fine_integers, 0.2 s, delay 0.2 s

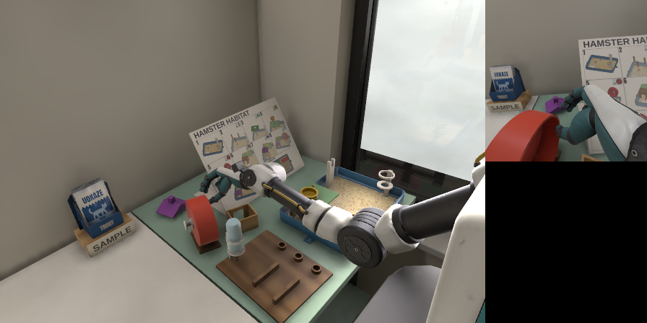R 727 -129 112, 42 59 -68, 90 -34 26, 35, tips 15 22 124, 24 72 125, 6 72 125, -10 40 66, -21 39 59. Base. Camera 44 332 689, 64 -58 -50, -70 -71 -7
72735,-12884,11157,-21211,-16554,-11146,3501,1511,2170,12413,2375,7154,12528,614,7188,12497,-979,3995,6643,-2118,3877,5936,0,0,0

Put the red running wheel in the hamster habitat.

74296,-9966,9627,-21208,-16561,-11134,2094,1523,2855,12412,2376,6244,12532,611,6460,12498,-982,3999,6661,-2090,3879,5937,-18,2,-1
